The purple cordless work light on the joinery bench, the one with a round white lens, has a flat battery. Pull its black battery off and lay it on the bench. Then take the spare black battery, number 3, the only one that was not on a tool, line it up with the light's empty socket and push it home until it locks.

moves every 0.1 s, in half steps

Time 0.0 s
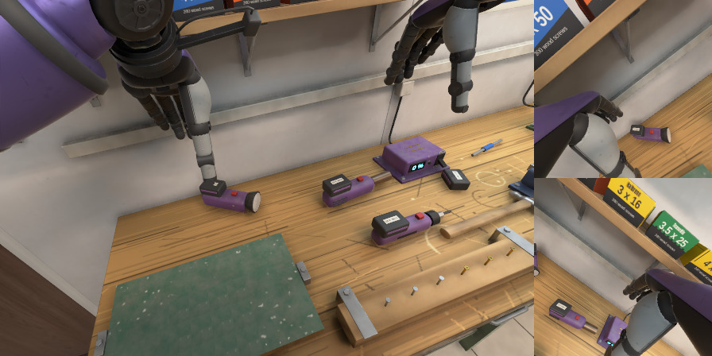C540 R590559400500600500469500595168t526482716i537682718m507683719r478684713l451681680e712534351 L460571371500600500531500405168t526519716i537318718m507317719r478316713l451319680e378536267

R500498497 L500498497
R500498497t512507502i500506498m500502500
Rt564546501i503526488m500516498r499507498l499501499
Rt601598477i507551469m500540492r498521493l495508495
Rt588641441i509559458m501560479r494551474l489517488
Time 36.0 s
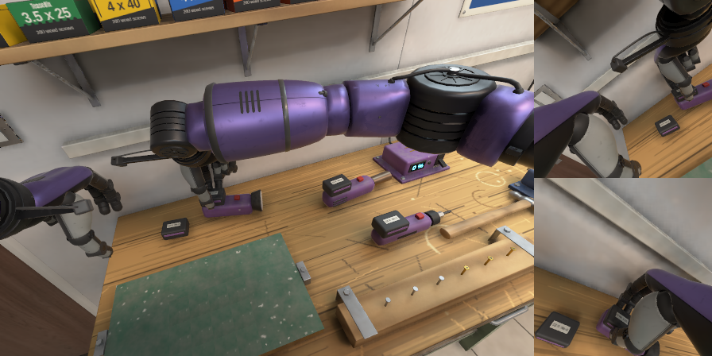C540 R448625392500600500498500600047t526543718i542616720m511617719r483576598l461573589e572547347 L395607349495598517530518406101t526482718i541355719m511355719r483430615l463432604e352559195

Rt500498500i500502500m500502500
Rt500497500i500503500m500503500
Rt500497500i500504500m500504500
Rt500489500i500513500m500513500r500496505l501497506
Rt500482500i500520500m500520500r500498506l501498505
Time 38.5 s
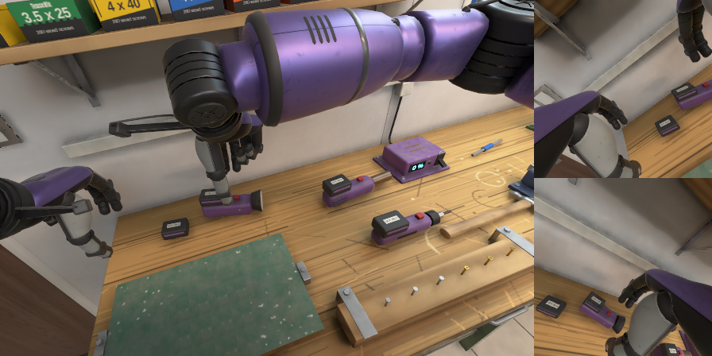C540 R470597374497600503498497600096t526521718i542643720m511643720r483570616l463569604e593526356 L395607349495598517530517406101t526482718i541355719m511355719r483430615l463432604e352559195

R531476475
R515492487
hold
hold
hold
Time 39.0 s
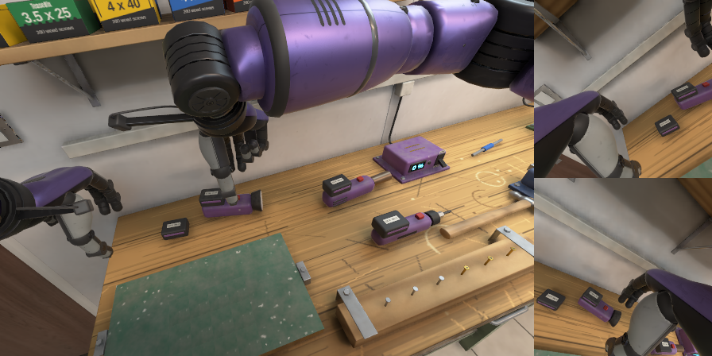C540 R473595372500600500498500600096t526521718i542643720m511643720r483570616l463569604e594524356 L395607349495598517530517406101t526482718i541355719m511355719r483430615l463432604e352559195

R500498497
hold
hold
hold
hold
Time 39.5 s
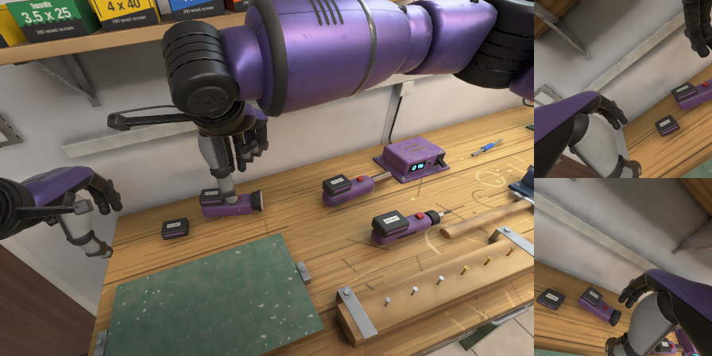C540 R473595372500600500498500600096t526521718i542643720m511643720r483570616l463569604e594524356 L395607349495598517530517406101t526482718i542355719m511355719r483430615l463432604e352559195

hold
hold
hold
hold
hold
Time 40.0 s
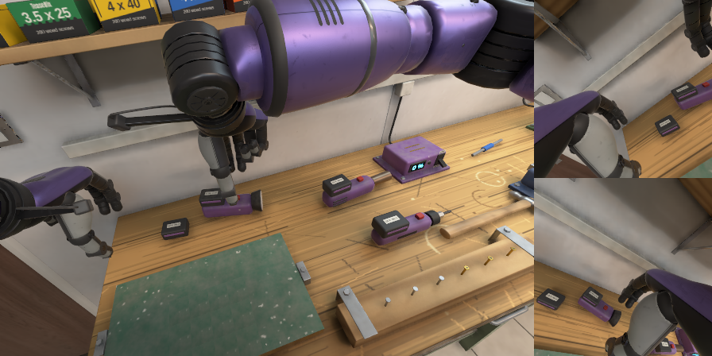C540 R473595372500600500498500600096t526521718i542643720m511643720r483570616l463569604e594524356 L395607349495598517530517406101t526482718i541355719m511355719r483430615l463432604e352559195

hold
hold
hold
hold
hold
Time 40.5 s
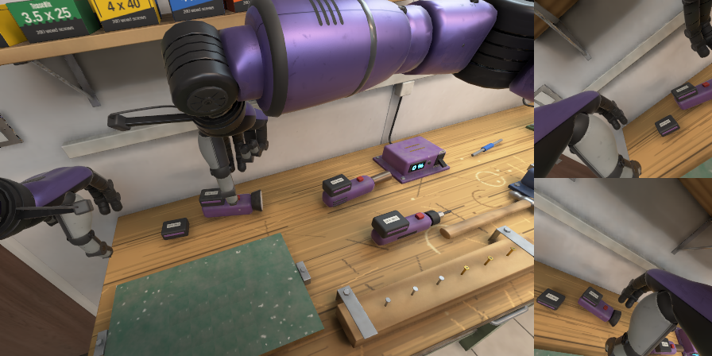C540 R473595372500600500498500600096t526521718i542643720m511643720r483570616l463569604e594524356 L395607349495598517530517406101t526482718i541355719m511355719r483430615l463432604e352559195

done
